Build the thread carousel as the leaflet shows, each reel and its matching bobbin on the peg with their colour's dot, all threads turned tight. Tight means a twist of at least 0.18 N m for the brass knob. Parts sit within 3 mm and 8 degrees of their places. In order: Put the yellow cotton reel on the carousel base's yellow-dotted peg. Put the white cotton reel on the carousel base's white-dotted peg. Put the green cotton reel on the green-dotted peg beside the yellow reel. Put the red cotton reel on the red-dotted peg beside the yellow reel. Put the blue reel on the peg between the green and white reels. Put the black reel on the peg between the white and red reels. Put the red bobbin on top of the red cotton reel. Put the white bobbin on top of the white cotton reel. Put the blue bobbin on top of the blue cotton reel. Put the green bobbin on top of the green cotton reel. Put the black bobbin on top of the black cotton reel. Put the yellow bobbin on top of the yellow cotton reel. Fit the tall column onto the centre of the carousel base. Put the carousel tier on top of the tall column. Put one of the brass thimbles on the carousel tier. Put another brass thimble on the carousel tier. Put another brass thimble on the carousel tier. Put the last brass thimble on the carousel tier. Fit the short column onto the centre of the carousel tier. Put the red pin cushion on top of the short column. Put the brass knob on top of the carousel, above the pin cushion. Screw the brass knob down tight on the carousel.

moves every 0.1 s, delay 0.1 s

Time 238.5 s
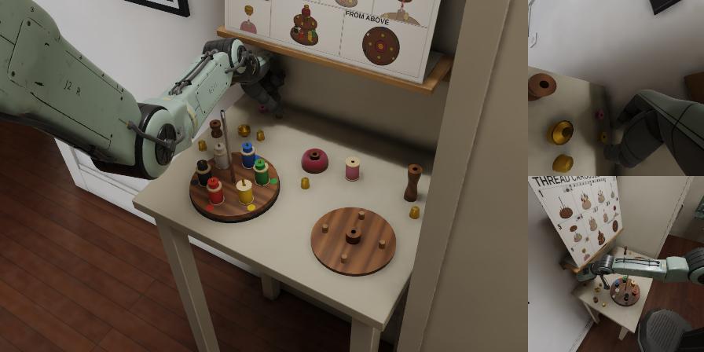C544 R493688503550587505491500600020t520529649i520583650m508552589r486548580e447616390

R500506500
R500512499
R500513499
R500510500
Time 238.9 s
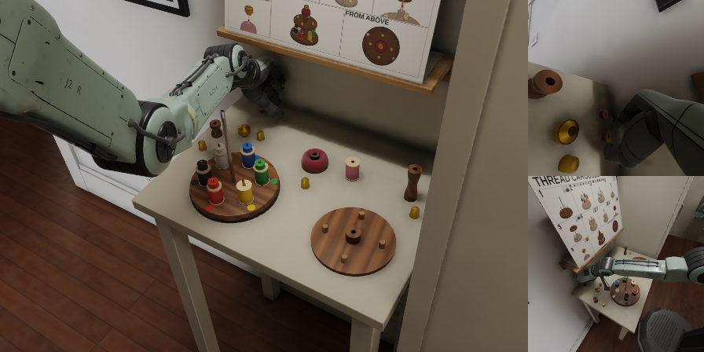C544 R493692503550587505491500600020t520529649i520583650m508552589r486548580e447615391

R500506500
R500504499
hold
hold
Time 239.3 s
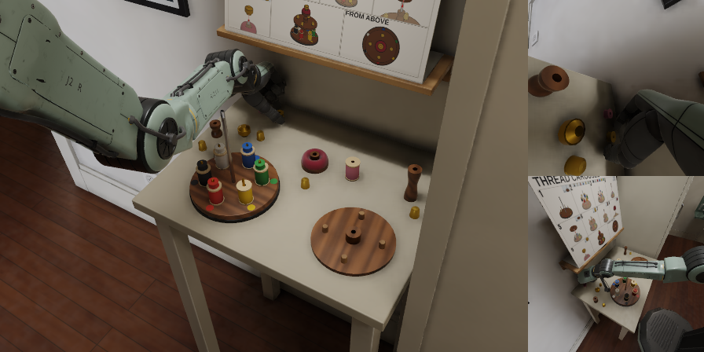C544 R493694503550587505491499600020t519529649i520583650m508552589r486548580e448615392

Rt500501500
R500501499t500502500i500498500
Rt500506500i500494500
Rt500509500i500491500
Ri501491500
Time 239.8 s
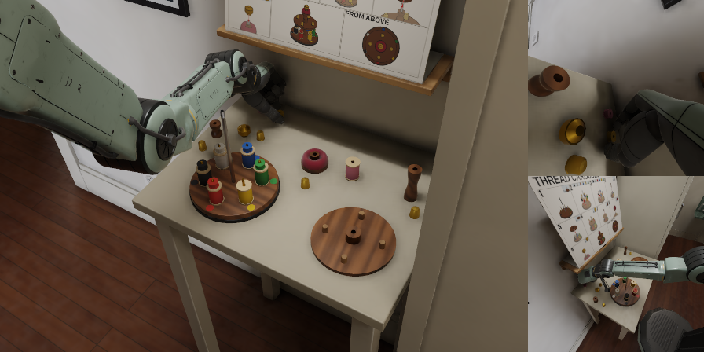C544 R493694503550587505491499600015t519532649i520581650m508552589r486548580e448615392

Rt501504499i501495499m500500499r500500499
R500502499499500500500t501508498i502490497m500500497r500500496
Rt501510497i502488496m500500496
Rm500500496r500500496
